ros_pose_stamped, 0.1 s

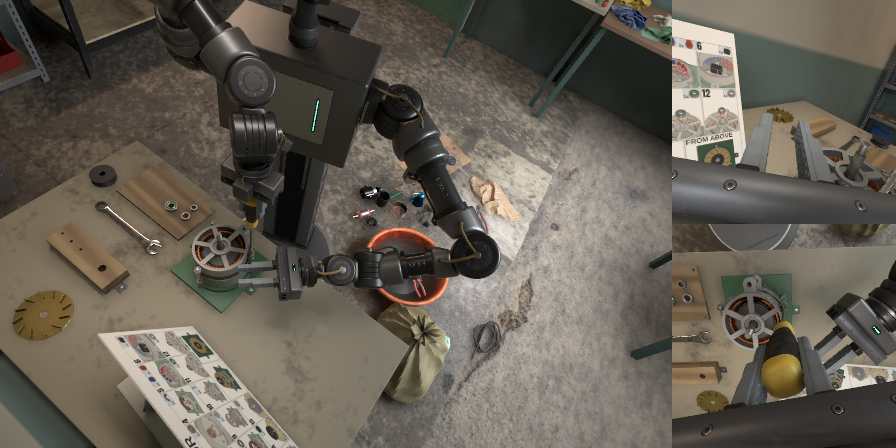R 409 32 300, 1 0 -100, 15 99 0, 29. L 510 57 196, 43 -90 1, -90 -43 0, 24. Base. Camera 858 215 973, -58 -1 -81, -27 95 18
right_pose: {position: {x: 0.4086, y: 0.0323, z: 0.3002}, orientation: {x: 0.073, y: 0.997, z: 0.001, w: 0.006}}
right_gripper: {position: 0.0290}
left_pose: {position: {x: 0.5103, y: 0.0569, z: 0.1963}, orientation: {x: 0.595, y: -0.378, z: 0.599, w: 0.379}}
left_gripper: {position: 0.0241}
base: {forward: 0.0000, left: 0.0000, turn_left: 0.000}

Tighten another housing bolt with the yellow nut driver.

right_pose: {position: {x: 0.4087, y: 0.0325, z: 0.2975}, orientation: {x: 0.071, y: 0.997, z: 0.000, w: 0.007}}
right_gripper: {position: 0.0002}
left_pose: {position: {x: 0.5103, y: 0.0571, z: 0.1963}, orientation: {x: 0.595, y: -0.378, z: 0.599, w: 0.379}}
